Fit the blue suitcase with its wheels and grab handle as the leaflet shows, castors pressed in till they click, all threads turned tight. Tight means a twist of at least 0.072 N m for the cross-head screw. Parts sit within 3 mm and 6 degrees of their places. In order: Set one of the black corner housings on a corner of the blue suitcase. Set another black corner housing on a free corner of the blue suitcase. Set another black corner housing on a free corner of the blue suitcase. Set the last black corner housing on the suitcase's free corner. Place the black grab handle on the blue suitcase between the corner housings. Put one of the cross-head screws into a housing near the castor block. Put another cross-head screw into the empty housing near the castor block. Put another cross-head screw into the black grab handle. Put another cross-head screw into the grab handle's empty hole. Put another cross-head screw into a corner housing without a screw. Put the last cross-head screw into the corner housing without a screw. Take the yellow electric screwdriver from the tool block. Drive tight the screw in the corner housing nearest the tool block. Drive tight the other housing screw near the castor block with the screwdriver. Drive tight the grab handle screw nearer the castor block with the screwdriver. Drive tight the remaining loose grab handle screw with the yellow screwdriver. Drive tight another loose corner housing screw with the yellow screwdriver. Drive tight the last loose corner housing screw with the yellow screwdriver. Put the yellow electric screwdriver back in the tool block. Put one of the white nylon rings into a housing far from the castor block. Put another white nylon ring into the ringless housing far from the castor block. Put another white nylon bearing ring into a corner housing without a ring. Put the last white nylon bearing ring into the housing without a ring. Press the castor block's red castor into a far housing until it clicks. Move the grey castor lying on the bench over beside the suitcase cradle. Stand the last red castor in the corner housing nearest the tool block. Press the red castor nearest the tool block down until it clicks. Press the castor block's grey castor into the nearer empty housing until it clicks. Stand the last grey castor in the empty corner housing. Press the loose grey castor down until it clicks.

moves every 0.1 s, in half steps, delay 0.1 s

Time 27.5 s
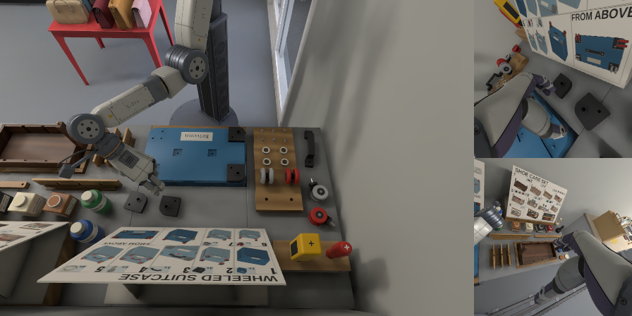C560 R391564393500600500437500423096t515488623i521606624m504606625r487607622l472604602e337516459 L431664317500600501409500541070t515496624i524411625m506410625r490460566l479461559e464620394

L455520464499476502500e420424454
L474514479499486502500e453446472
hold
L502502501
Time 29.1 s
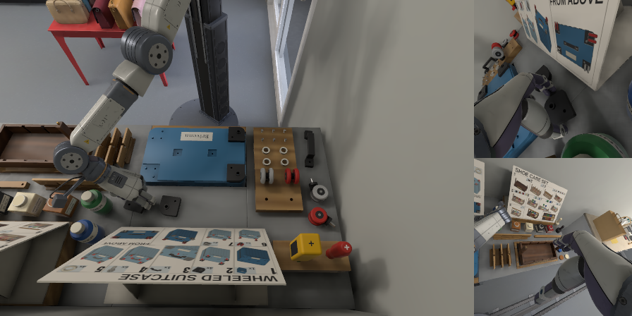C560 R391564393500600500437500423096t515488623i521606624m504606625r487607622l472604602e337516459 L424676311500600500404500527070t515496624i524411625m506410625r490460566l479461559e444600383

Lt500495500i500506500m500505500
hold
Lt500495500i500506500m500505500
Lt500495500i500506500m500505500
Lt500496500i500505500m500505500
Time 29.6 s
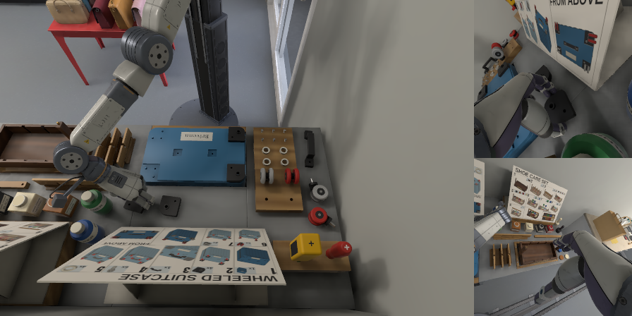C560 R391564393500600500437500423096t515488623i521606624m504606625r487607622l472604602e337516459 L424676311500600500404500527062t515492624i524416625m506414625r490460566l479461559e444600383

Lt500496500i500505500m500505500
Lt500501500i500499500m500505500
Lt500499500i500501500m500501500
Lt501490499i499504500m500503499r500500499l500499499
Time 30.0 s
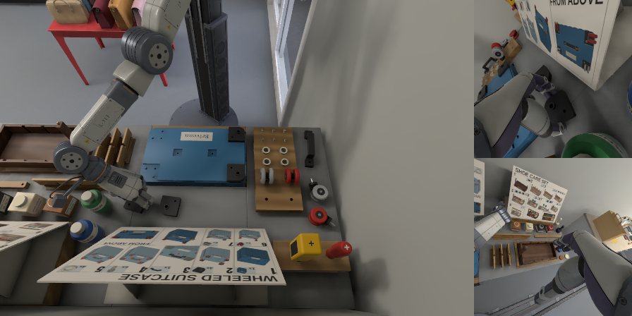C560 R391564393500600500437500423096t515488623i521606624m504606625r487607622l472604602e337516459 L424676311500600500404500527056t515491624i524419625m506420626r490460566l479461559e444600383

Lt501480498i499509499m500507498r500500497l500500498
Lt502476497i499511499m500510498l501500497
Lt501478497r500500497l501500497
Lt501477497i499513499m499512498r500500497
Lr500500497l500500498
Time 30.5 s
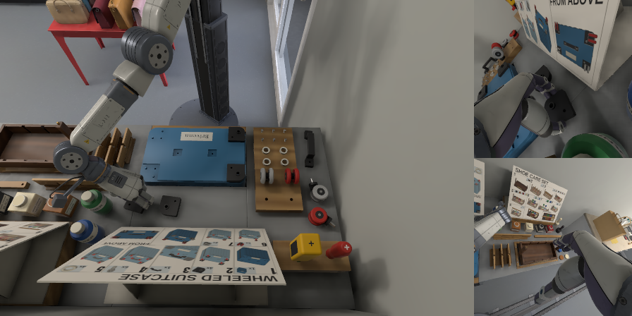C560 R391564393500600500437500423096t515488623i521606624m504606625r487607622l472604602e337516459 L424676311500600500404500527053t515488624i524420625m507420625r490460562l479461556e444600383

Lr500500497l500500498
hold
Lr500499497l500499498
L500498500
L498486499
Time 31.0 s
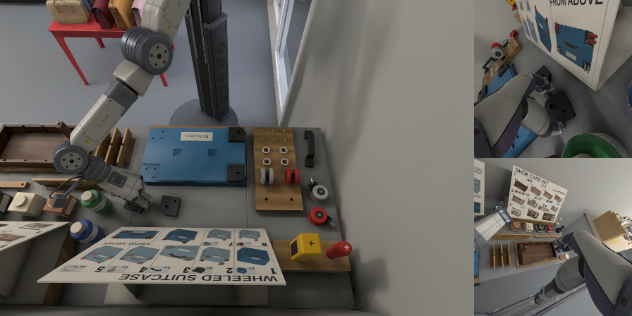C560 R391564393500600500437500423096t515488623i521606624m504606625r487607622l472604602e337516459 L424676311500600500404500527052t514488624i524421626m506421626r490460559l479461553e444600383

L500470500500502500500r499499498l500499499
L501452503500512500500
L503440508500526500500
L505450513500544500500r500498499l500499499
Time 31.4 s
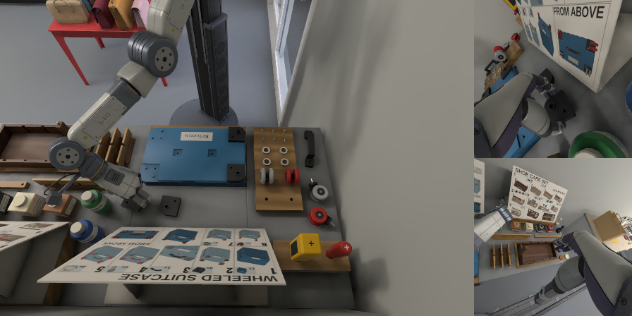C560 R391564393500600500437500423096t515488623i521606624m504606625r487607622l472604602e337516459 L424670311500600500405500530052t514488624i524421626m506421626r490458557l478459552e447605385

L507470519500560500500
L508490521500568500500
L506496520500572500500
L506498520500570500500e590534524
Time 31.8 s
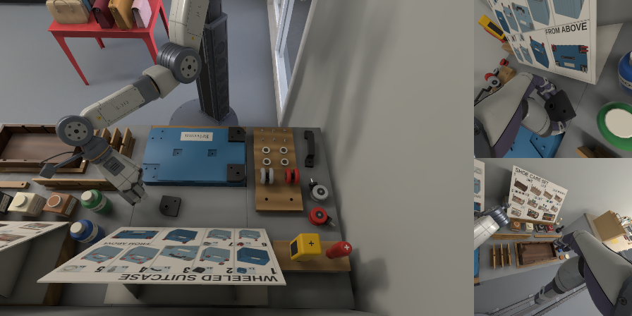C560 R391564393500600500437500423096t515488623i521606624m504606625r487607622l472604602e337516459 L425663314500600500423500564052t514488624i524421626m506421626r490457556l478458551e461618393

L506500520500570500500
L506500520500572500500
L506500520500572500500
L506500520499570502500
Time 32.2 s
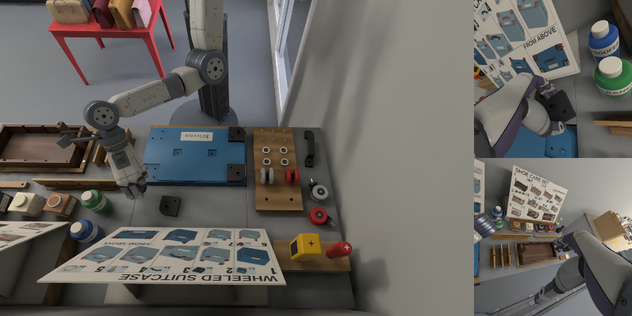C560 R391564393500600500437500423096t515488623i521606624m504606625r487607622l472604602e337516459 L426663319501600500464500593052t514488624i524421626m506421626r490457556l478458551e480623397

L506500520499570502500
L506500520502570501500e587480494
L506502520502570501500e582472485
L507502519502570501500e577464481
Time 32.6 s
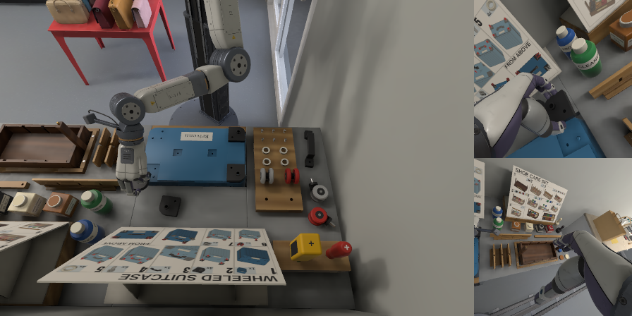C560 R391564393500600500437500423096t515488623i521606624m504606625r487607622l472604602e337516459 L427663323501600500514500599052t514488624i524421626m506421626r490457556l478458551e497622398

L507502519500570500500
L507504519500570500500
L507504519501570503500
L508506517502570501500
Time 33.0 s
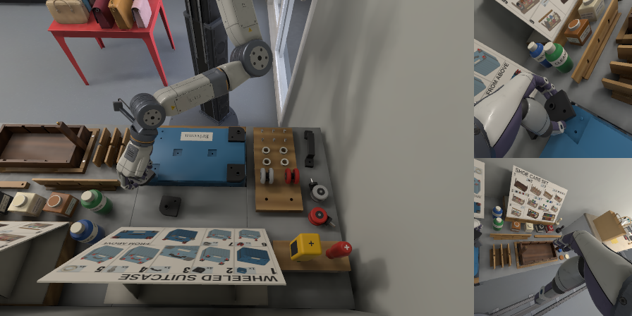C560 R391564393500600500437500423096t515488623i521606624m504606625r487607622l472604602e337516459 L428664327501600499561500580052t514488624i524421626m506421626r490457556l478458551e511614394

L507506514502572501500
L507508514502570501500
L507510514502568501500
L505510513502564501500
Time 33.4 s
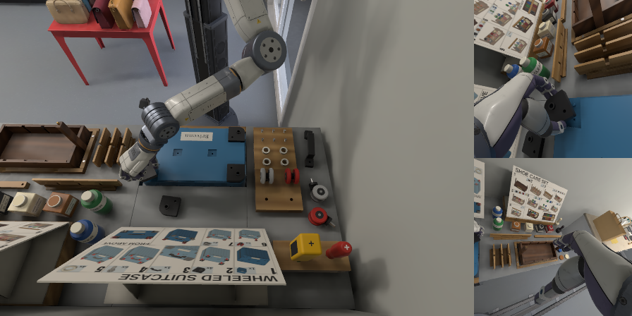C560 R391564393500600500437500423096t515488623i521606624m504606625r487607622l472604602e337516459 L430665331501600500592499540052t514488624i524421626m506421626r490457556l478458551e518605387

L504508511499558502500
L503504508499540502500
L502502505500520500500
hold
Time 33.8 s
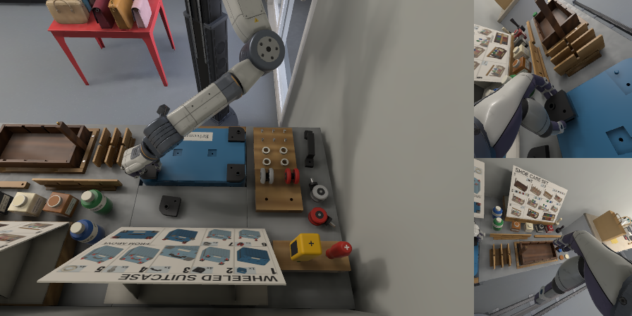C560 R391564393500600500437500423096t515488623i521606624m504606625r487607622l472604602e337516459 L431667334500600499600500502052t514488624i524421626m506421626r490457556l478458551e515603384

L500500500500502500500
hold
hold
L496504498503498499500
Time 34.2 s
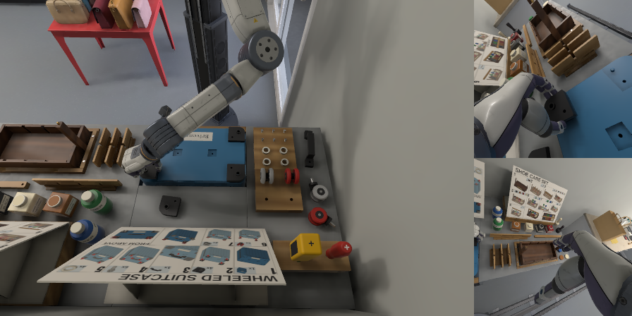C560 R391564393500600500437500423096t515488623i521606624m504606625r487607622l472604602e337516459 L431667334500600500600500499052t514488624i524421626m506421626r490457556l478458551e515603383

L495508497504498500500
L496510498
L498510499
L501510498
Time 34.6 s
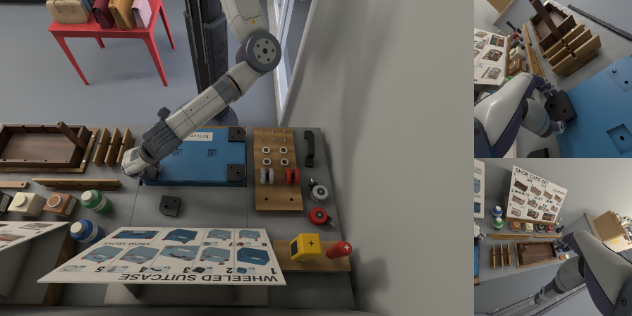C560 R391564393500600500437500423096t515488623i521606624m504606625r487607622l472604602e337516459 L430668334500600502600500500052t514488624i524421626m506421626r490457556l478458551e513604383

L500508500
L500504500
hold
hold
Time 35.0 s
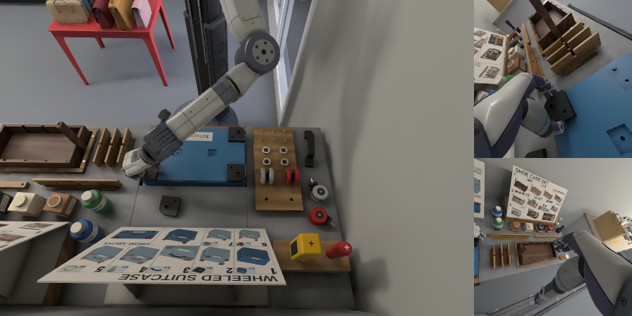C560 R391564393500600500437500423096t515488623i521606624m504606625r487607622l472604602e337516459 L430670334500600502600500500052t514488625i524421626m506421626r490457556l478458551e513604383

hold
Lt500488499i499506499m500505499
Lt500499500i500501500m500501500
Lt500502500i500498500m500498500
Lt500504500i500496500m500496500
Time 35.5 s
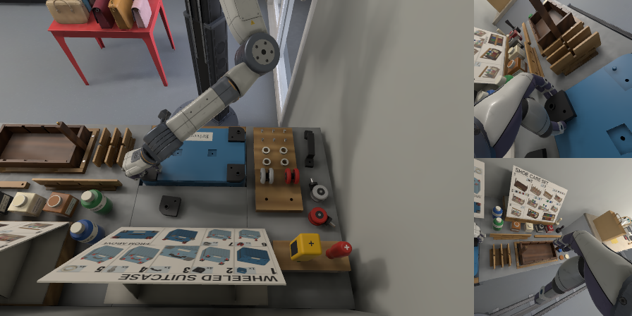C560 R391564393500600500437500423096t515488623i521606624m504606625r487607622l472604602e337516459 L430670334500600501600500500054t514489625i523420626m506420626r490457556l478458551e513604383

Lt500508500i500490500m500490500r500501502l500501501
Lt501507500r500504504l501503503
Lt501503500i500494500r500501505l501502505
Li500499500m500499500r500501503
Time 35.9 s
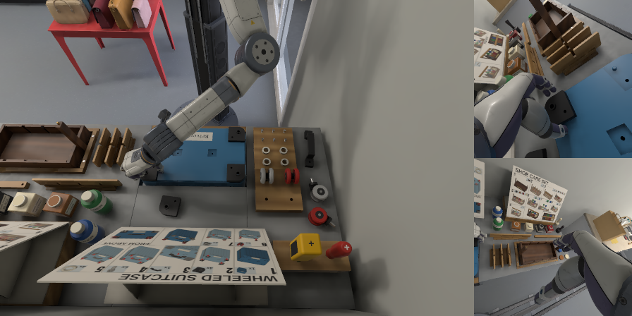C560 R391564393500600500437500423096t515488623i521606624m504606625r487607622l472604602e337516459 L430670334500600501600500500071t515497625i524411626m506411626r490459558l478460553e513604383

Lr500499505l500500502
Ll500500502
hold
Lr500500502
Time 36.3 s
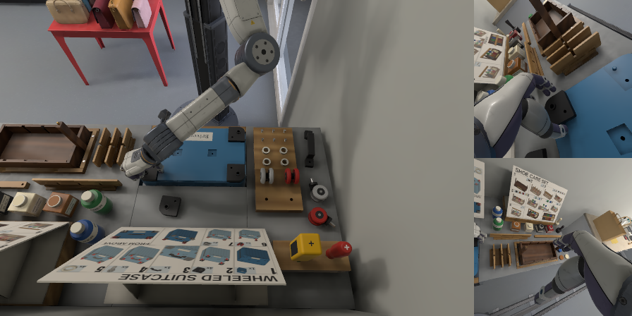C560 R391564393500600500437500423096t515488623i521606624m504606625r487607622l472604602e337516459 L430670334500600501600500500070t515496625i523411626m506411626r490459564l478461556e513604383

Ll500500502
L500498500
L500488500r500501501
L503478499500496500500l501500501
L511474485500474500500
L522476471500448500500
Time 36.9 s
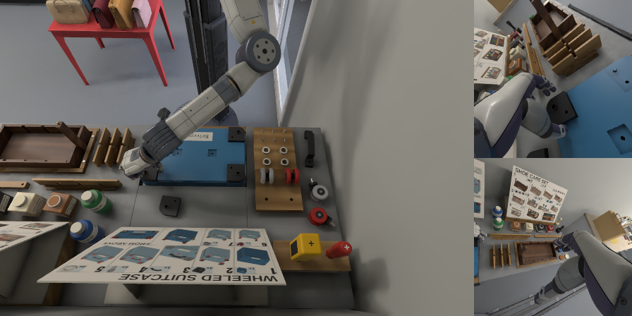C560 R391564393500600500437500423096t515488623i521606624m504606625r487607622l472604602e337516459 L430668334500600501600500500070t515496625i523411626m506411626r490459565l478461559e514603383

L531482461500434500500
L533488458498432499500
L534494454498430499500
L534498456500430500500
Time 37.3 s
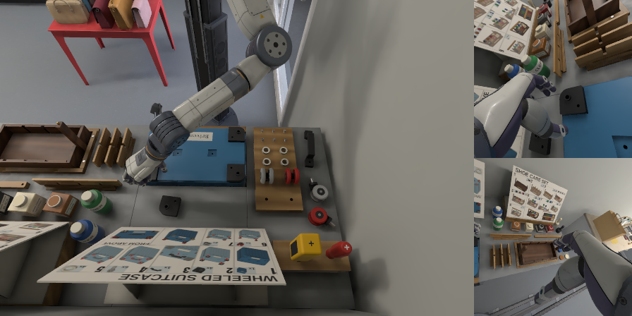C560 R391564393500600500437500423096t515488623i521606624m504606625r487607622l472604602e337516459 L436664326500600501591499541070t515496625i523411626m506411626r490460566l479461559e520601385

L534500454500428500500e496526522
L534500456498430499500
L534502454498430499500
L534504456498430499500
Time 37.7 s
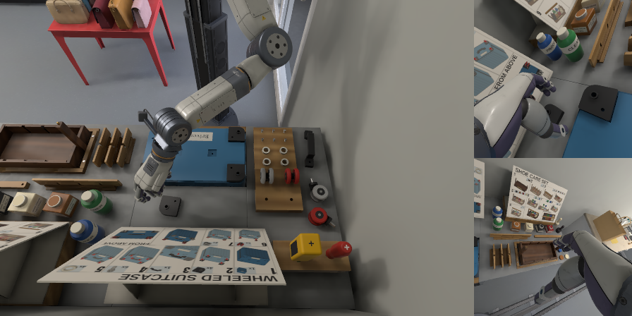C560 R391564393500600500437500423096t515488623i521606624m504606625r487607622l472604602e337516459 L443663317499600501561500579070t515496625i523411626m506411626r490460566l479461559e520605389

L528514462501434498500
L522520471501442498500
L512516484501464498500
hold
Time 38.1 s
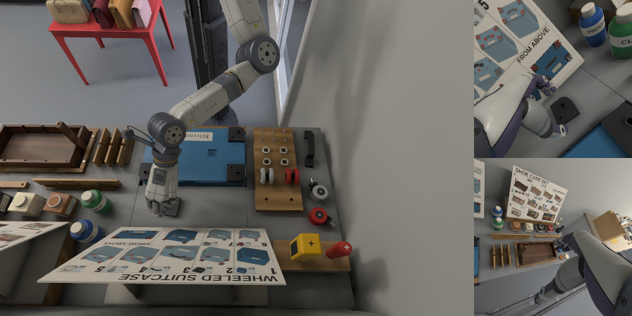C560 R391564393500600500437500423096t515488623i521606624m504606625r487607622l472604602e337516459 L449666309500600500519500598070t515496625i523411626m506411626r490460566l479461559e513612392

hold
hold
L498518499
L497536497498502499500
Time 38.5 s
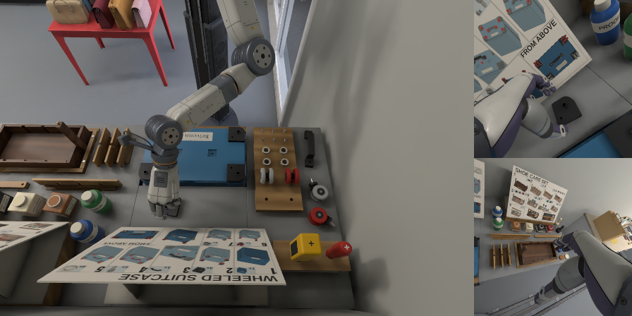C560 R391564393500600500437500423096t515488623i521606624m504606625r487607622l472604602e337516459 L449666308500600500513500599070t515496625i523411626m506411626r490460566l479461559e511613392

L499542497
L500534500
L500526500
L500518500
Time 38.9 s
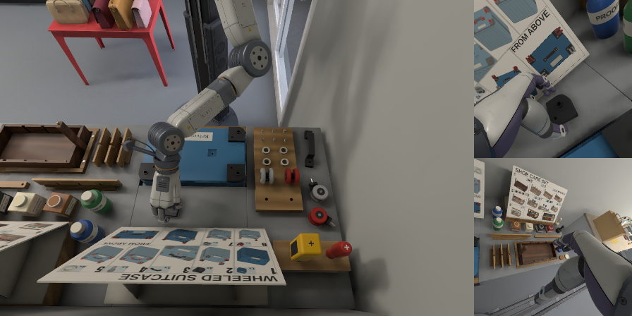C560 R391564393500600500437500423096t515488623i521606624m504606625r487607622l472604602e337516459 L449674308500600500514500599070t515496625i523411626m506411626r490460566l479461559e509615393

L500510500
hold
hold
hold
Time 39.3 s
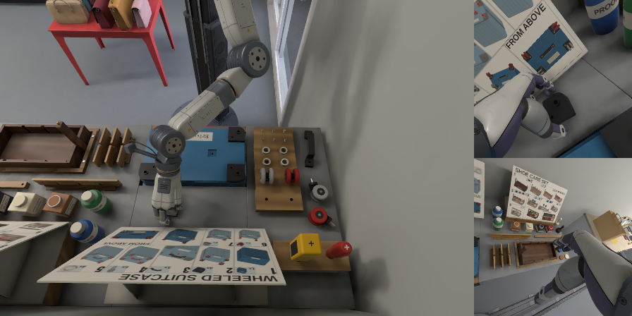C560 R391564393500600500437500423096t515488623i521606624m504606625r487607622l472604602e337516459 L449676308500600500514500599070t515496625i523411626m506411626r490460566l479461559e508615393

Lt500496500i500503500m500505500
hold
Lt500496500m500505500
Lt500496500i500503500m501505500
Lt500496500i500503500m501505500
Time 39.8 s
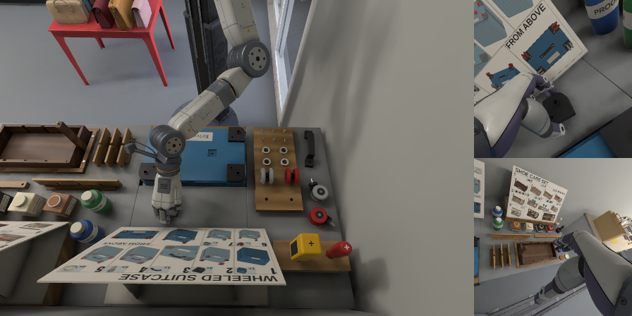C560 R391564393500600500437500423096t515488623i521606624m504606625r487607622l472604602e337516459 L449676308500600500514500599063t515492625i523413626m506416626r490460566l479461559e508615393

Lt500496500i500503500m500506500
Lt500496500i500503500m500506500
Lt500501500i500504500m500500499
hold
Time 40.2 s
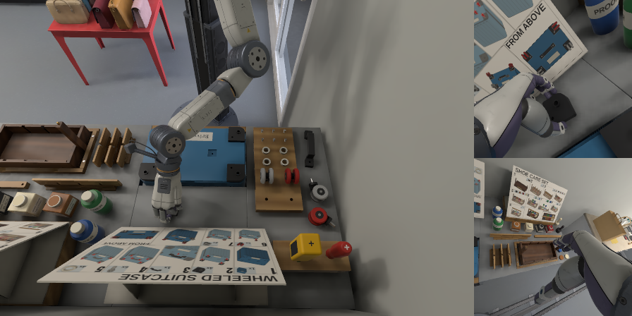C560 R391564393500600500437500423096t515488623i521606624m504606625r487607622l472604602e337516459 L449676308500600500514500599057t515490625i523417626m506420626r490460566l479461559e508615393

Li500504500
Li500505500
hold
Lt500494500i500502500m500502500
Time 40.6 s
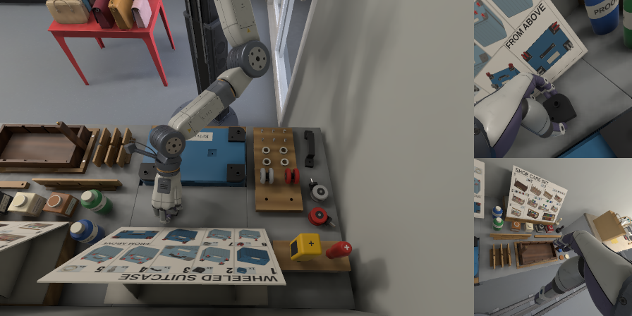C560 R391564393500600500437500423096t515488623i521606624m504606625r487607622l472604602e337516459 L449676308500600500514500599057t515492625i524421626m507419625r490460566l479461559e508615393

Lt501485499i500504499m500506499r500500498l500500498
Lt501476497i499508498m499510498r500500497
Li499511498l501500497
Lt501477497i499513498m499512498r500500497
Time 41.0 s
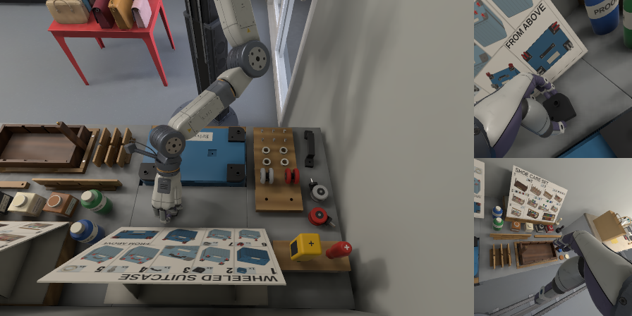C560 R391564393500600500437500423096t515488623i521606624m504606625r487607622l472604602e337516459 L449676308500600500514500599053t515488624i524421625m506420625r490460564l479461557e508615393

Li499514498r500500497l501499498
Ll500500498
Li499513498r500500497l500500498
Ll500500498
hold
L500492500r500499497l500499498
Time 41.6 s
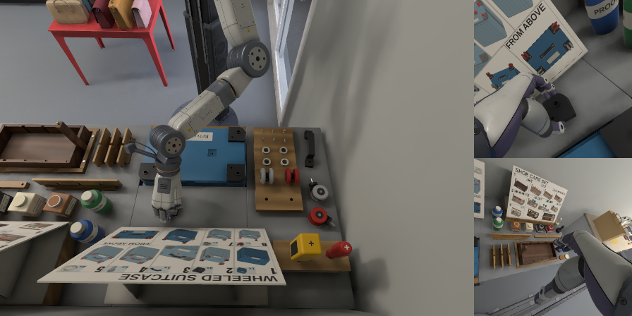C560 R391564393500600500437500423096t515488623i521606624m504606625r487607622l472604602e337516459 L449676308500600500514500599052t515489625i524422625m506421625r490460560l479461554e508615393

L500478500
L496460514500512500500
L489444543500536500500
L481444575500558500500m500511497r499499499l500499499
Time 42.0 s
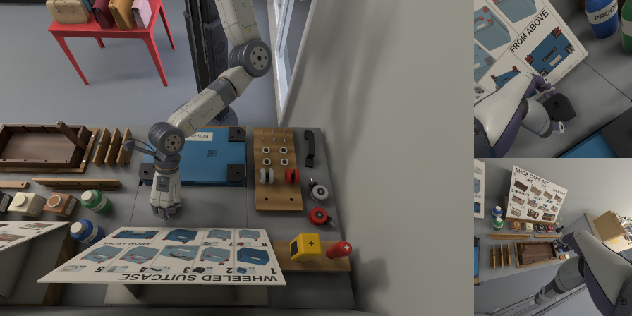C560 R391564393500600500437500423096t515488623i521606624m504606625r487607622l472604602e337516459 L449672309500600500516500599052t515489625i524422625m506421625r491459557l479460552e510614393

L473460596500570500500
L469478611502574501500
L466492617502574501500r500498499
L464500622502576501500
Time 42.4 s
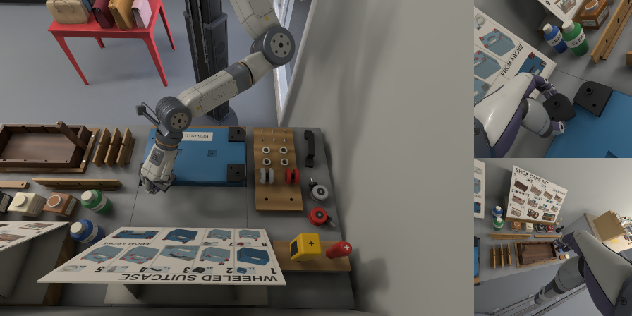C560 R391564393500600500437500423096t515488623i521606624m504606625r487607622l472604602e337516459 L444663326500600499558501582052t515489625i524422625m506421625r490458556l478459551e525606394

L465500623502576501500
L466500621502574501500
L466504621502574501500
L468510608502568501500
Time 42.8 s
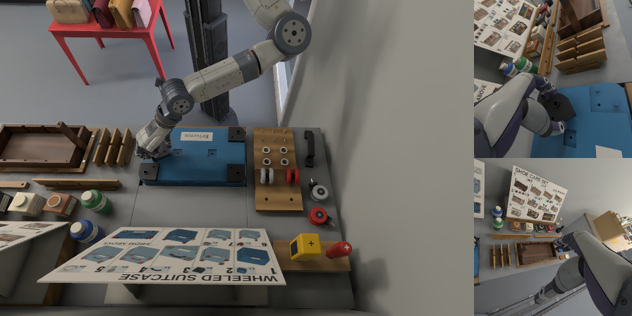C560 R391564393500600500437500423096t515488623i521606624m504606625r487607622l472604602e337516459 L437663351500600499591500541052t515489625i524422625m506421625r490457556l478459551e533597392

L475520588502558501500
L482522558502540501500
L489514528501522503500
L497506512
